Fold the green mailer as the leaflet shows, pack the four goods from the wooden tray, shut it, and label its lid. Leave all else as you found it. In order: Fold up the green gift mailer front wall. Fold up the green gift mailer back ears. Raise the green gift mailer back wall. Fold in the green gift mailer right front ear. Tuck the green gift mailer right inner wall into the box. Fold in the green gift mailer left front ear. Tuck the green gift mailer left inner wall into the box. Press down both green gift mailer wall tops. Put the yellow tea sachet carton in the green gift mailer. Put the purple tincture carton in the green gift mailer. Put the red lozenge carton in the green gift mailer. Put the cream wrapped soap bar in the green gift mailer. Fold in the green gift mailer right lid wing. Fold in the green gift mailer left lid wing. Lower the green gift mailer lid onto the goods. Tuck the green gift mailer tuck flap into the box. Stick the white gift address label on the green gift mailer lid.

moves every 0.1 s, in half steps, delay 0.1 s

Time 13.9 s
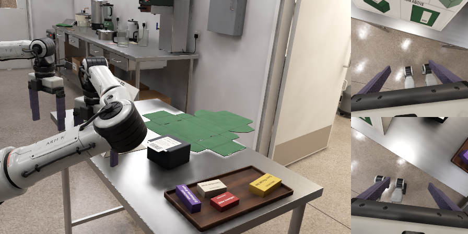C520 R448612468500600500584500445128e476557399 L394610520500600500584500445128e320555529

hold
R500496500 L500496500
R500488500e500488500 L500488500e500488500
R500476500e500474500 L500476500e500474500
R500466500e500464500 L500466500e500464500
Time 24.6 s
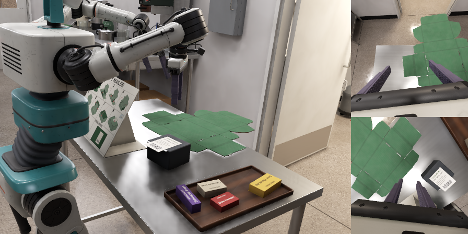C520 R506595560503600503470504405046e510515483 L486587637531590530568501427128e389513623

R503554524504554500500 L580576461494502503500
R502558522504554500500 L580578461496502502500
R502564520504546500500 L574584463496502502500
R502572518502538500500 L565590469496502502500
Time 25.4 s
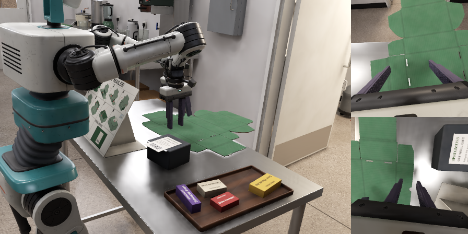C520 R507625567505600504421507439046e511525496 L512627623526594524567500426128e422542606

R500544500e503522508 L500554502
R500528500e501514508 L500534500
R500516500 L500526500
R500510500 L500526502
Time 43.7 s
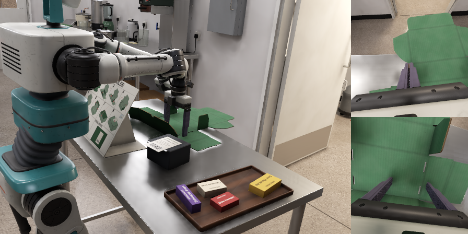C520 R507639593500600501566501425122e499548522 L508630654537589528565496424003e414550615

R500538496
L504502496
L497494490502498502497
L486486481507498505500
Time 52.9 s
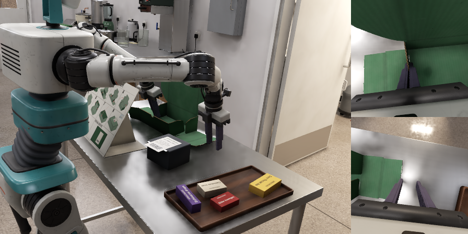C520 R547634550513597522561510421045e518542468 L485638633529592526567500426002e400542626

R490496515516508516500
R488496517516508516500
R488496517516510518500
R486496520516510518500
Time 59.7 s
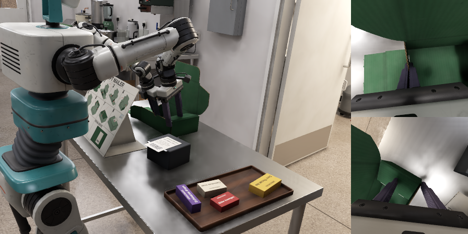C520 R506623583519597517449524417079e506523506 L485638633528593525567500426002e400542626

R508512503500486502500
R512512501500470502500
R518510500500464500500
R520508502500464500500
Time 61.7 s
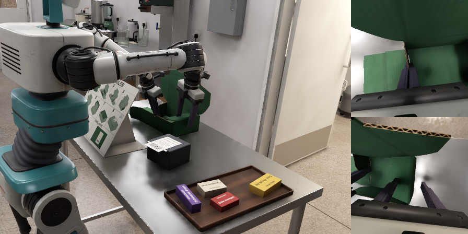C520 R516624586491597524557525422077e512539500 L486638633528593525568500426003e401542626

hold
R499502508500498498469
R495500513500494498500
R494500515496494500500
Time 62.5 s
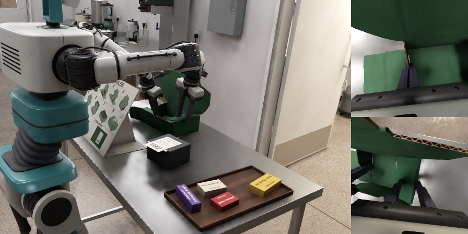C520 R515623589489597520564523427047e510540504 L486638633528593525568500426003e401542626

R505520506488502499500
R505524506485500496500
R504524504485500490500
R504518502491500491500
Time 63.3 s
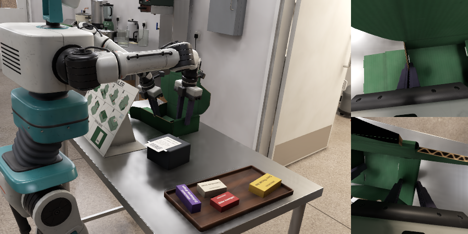C520 R515626590493599509565512425046e506541513 L486638633528593525568500426003e401542626

hold
R504528502489500493500
R506546503483500488500
R504558502487500489500
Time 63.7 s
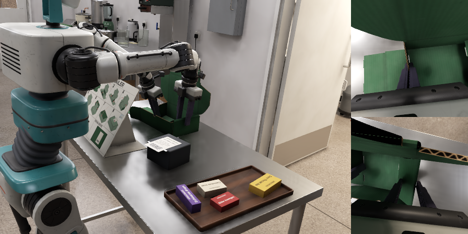C520 R515626590493599508565511424046e505542515 L486638633528593525568500426003e401542626

R506566497491500493500
R506562495
R505550493
hold
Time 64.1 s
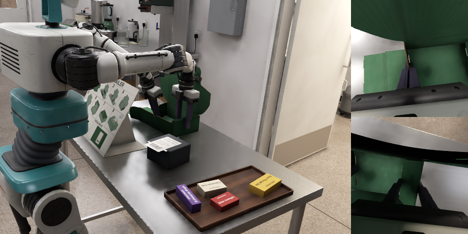C520 R515632591499600502565502424050e501545520 L486638633528593525568500426003e401542626

hold
hold
hold
hold
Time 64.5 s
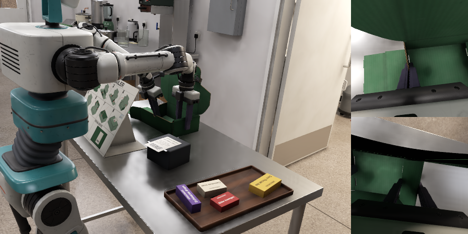C520 R515632591499600502565502424049e501545519 L486638633528593525568500426003e401542626

hold
R507536491494500499490
R513536488496500498490
R516532484496500498490
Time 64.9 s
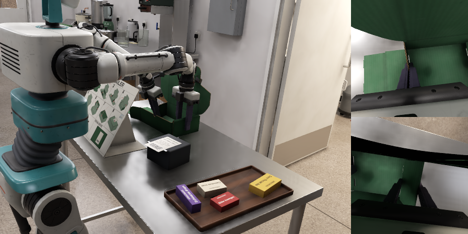C520 R516633591499600502565502424049e501546519 L486638633528593525568500426003e401542626

R520530480494500497500
R522526477
R522520477494500497490
R522518477494500497490
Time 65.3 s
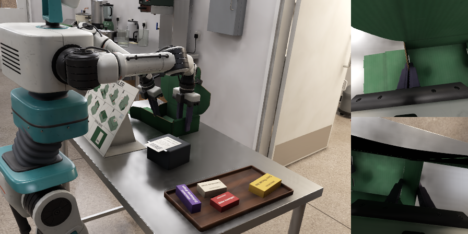C520 R516634590499600503565503424043e502546518 L486638633528593525568500426003e401542626

R520516482494500497490
R518514484494500497490
R519516486494500497490
R517528486494500497490
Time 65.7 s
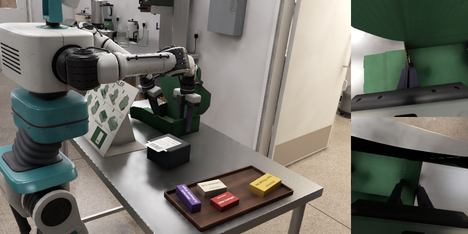C520 R517635589499600503565503424037e503546518 L486638633528593525567500426003e401542626

R517542488496500496490
R515554488496500498490
R513564490496500498490
R513562490494500497490
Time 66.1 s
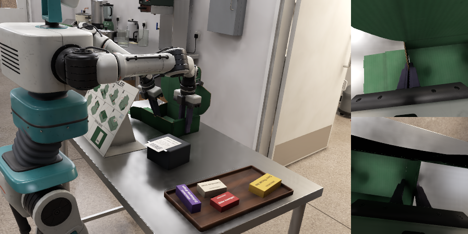C520 R517636589499600502565502424030e502547518 L486638633528593525567500426003e401542625

R509550491494500499490
R507540491496500498473
hold
hold
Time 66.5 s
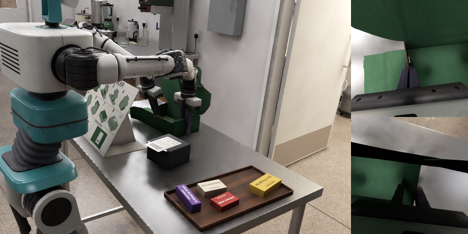C520 R518639589500600502565502424027e502549519 L486638633528593525567500426003e401542626

hold
hold
hold
hold
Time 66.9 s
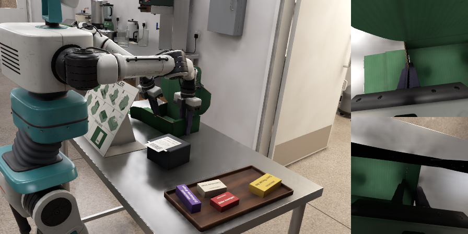C520 R518639589500600502565502424027e502549519 L486638633528593525567500426003e401542626

hold
R507536491
R509520489
R508500485
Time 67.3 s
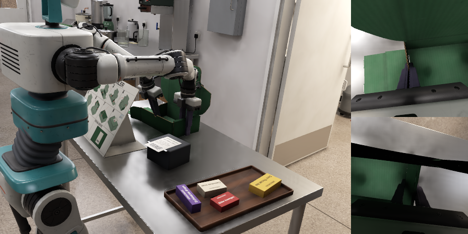C520 R518639589500600502565502424027e502549518 L486638633528593525567500426002e401542626

R508488485
R509482491
R508484497
R502486504
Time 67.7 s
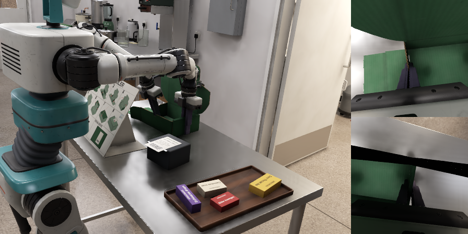C520 R519637586500600500564500423010e503547517 L486638633529593523566498425002e400542626

hold
hold
hold
hold
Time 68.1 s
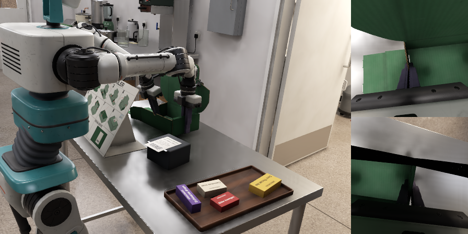C520 R519636586502600498564497423009e502546518 L486638633530593522566496425002e399542627

R502494504505498506500
hold
hold
R500510502
R500526502
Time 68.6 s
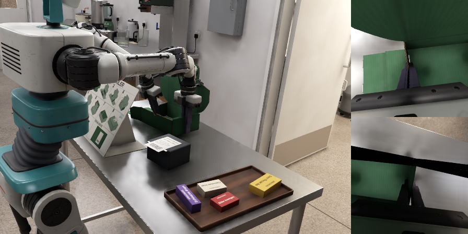C520 R519636586502600498564497424009e502546518 L486638633530593522567496425002e399542627

R500538502
R500540502
R500540502
hold
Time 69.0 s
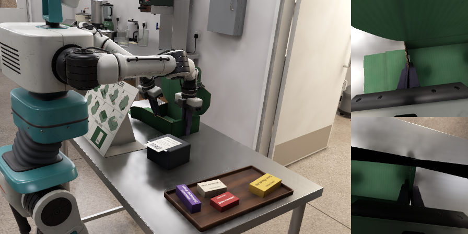C520 R519639586500600500564500423009e503549517 L486638633528593525567500425002e401542626

hold
R500522502498500500510
R500506502498502500505e500492498
R500502502e500492498
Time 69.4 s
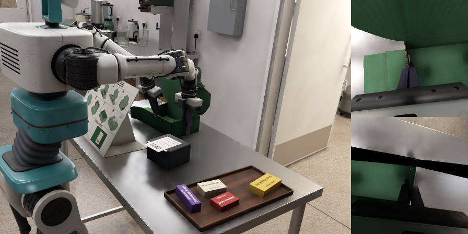C520 R519639586500600500564500423009e503549517 L486638633528593525567500425002e401542626

Re498492504
hold
R504500502
R504494502500500500500
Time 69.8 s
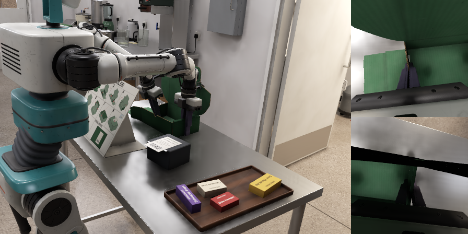C520 R519639586500600500564500423014e503547518 L486638633528593524567500425002e401542626

R504488502
R502482502
R502482502
R502488502
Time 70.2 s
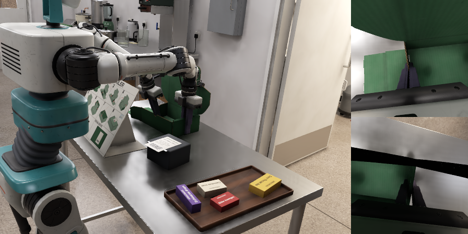C520 R519636586500600501564500423014e503545517 L486638633529593524567499425002e400542626

hold
hold
R504504500
R504504500498500500507
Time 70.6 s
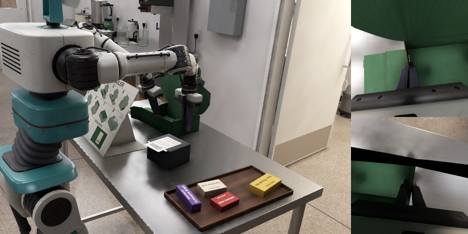C520 R519634586500600501564500423014e503544517 L486638633529593524567499425002e400542626

hold
hold
hold
hold
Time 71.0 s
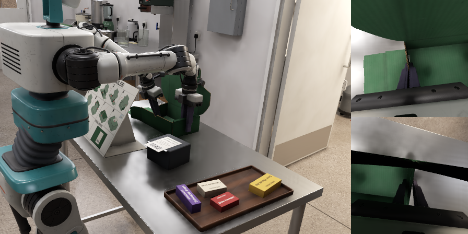C520 R519634586500600500564500423021e503544517 L486638633528593524566499425002e400542626

hold
R507504505509500489494
R511504509518500478500
R513502511521500475500
R515502512521500473500
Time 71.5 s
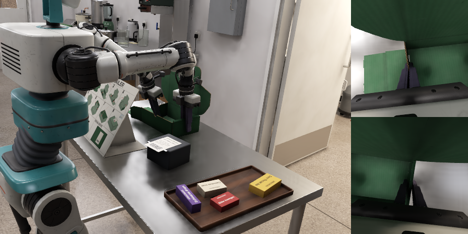C520 R520634587511599509564500423016e505541513 L486638633528593525566500425002e401542626

R519502512521500473500
R519500512521500473500e508484483
R519500512521500473500e510496481
R520500514523500473500e510508485
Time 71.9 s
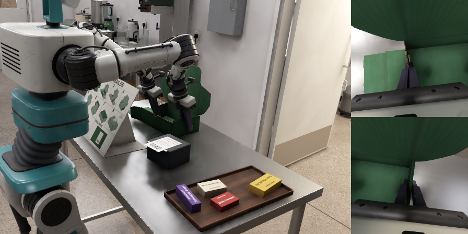C520 R523634590530592525564500423016e508535508 L486638633528593525567500425002e401542626

R520500514523502471500e511522487
R520500514523502471500
R520502514523500471500
R522504514521500471500
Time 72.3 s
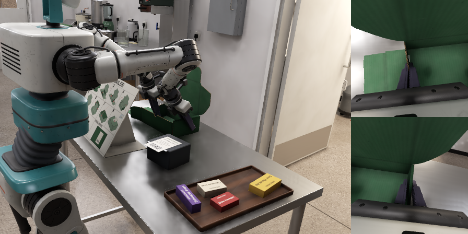C520 R526633592546580538564500423016e510538505 L486638633528593525567500425002e401542626

R522504516521502471500
R522504516521502473500
R515504508514500484500
R506504503
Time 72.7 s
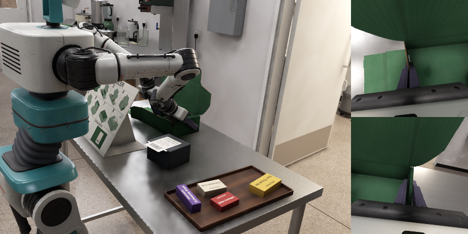C520 R529633595561561551564500423016e510546506 L486638633528593525567500425002e401542626

hold
hold
hold
R507504505498500500484
R507504507
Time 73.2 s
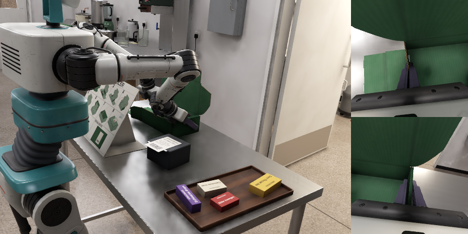C520 R529633595562559552564501423016e510547506 L486638633528593525567500425002e401542626

hold
hold
hold
R502506504
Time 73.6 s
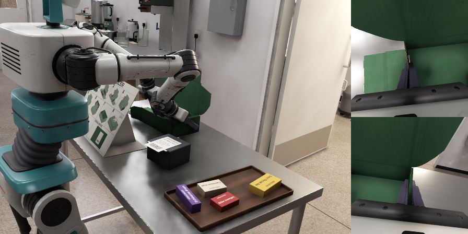C520 R530633595561560551564500423009e510547506 L486638633528593525567500425002e401542626

R502520504504500498500
R502534502506500495500
R502540502505498493500
R502542500
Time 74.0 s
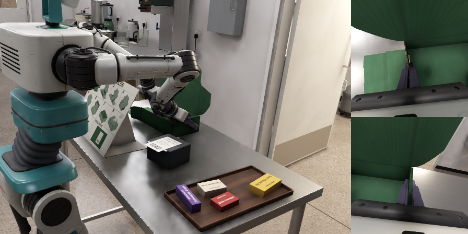C520 R530633595562559552564500423009e510548506 L486638633528593525567500425002e401542626

hold
R502544500502500498500
R502548498504500496500e493530511
R502554496505500493500e488528519
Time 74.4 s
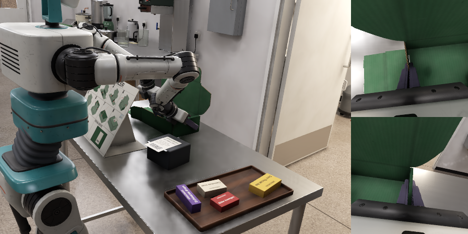C520 R530633596563557552564500423009e510548506 L486638633528593525567500425002e401543626

Re491532513
R502554496
hold
hold
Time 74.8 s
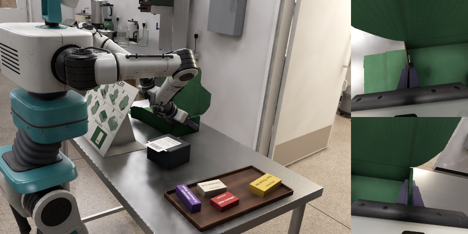C520 R530633596563557553564500423009e509547508 L486638633528593525567500425002e401543626

hold
R505508506498500500500
hold
R505508506500500500500
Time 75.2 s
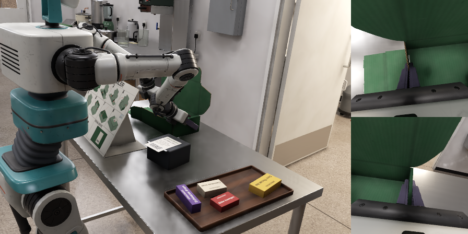C520 R530634596563557552564500423009e509546508 L486638633528593525567500426002e401542626

hold
R502504502500500500500
hold
hold
hold
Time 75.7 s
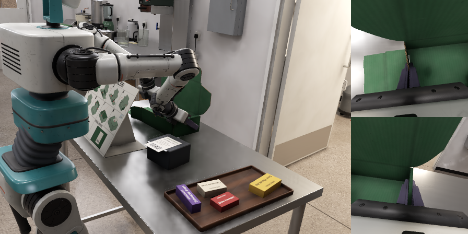C520 R531634596563557553564500423008e509546507 L486638633528593525567500426002e401542626

hold
R502504502500500500510
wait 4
R502506504500500500491
hold
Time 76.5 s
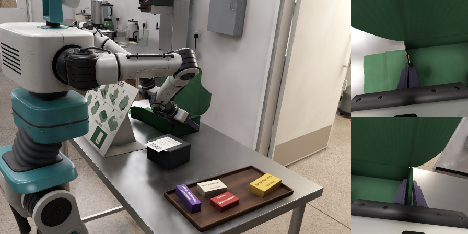C520 R531633596562558553564500424019e509546507 L486638633528593525567500426002e401542626

hold
hold
R502506502500500498497
hold
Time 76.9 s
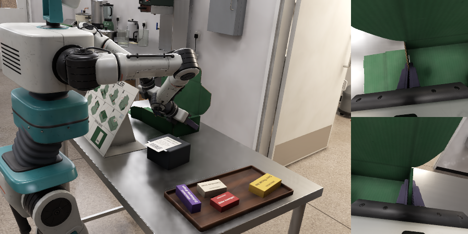C520 R530633596562558553565500424010e509546507 L486638633528593525567500426002e401542626

hold
R502542500502500498500
R500572496506500495500e488554519
R499582494504500496500e481542530 L492530501
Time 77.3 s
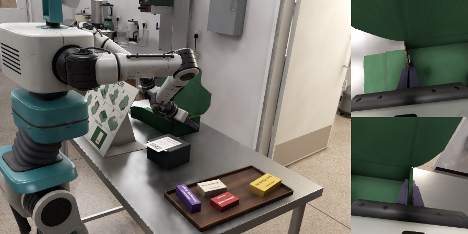C520 R531633596563557553564500424009e509547508 L486638633528593525567500426002e401542626

R499586492504498496500e478534535
R507508507500500500500e503508494 L507508505498500502500e496508502
Le498500500
hold
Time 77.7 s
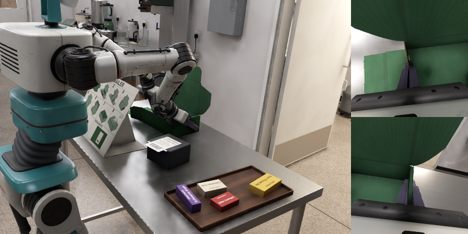C520 R530635596560562551564500423009e508543510 L486638633527593525567500426002e401543626

hold
hold
R504506500 L498516496498502502507
R502508502509500491500 L498522496
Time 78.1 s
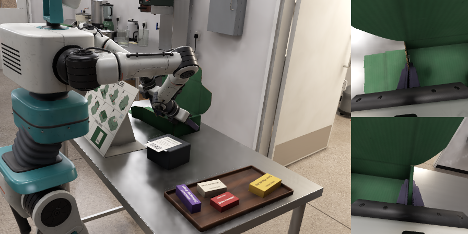C520 R531635597561560551564500423009e508545509 L487638634528593525567500426002e401542625

R504510502509500489500 L498528496
R504514500511500489500 L498532496
R502516500511500487500
R502520498511500487500
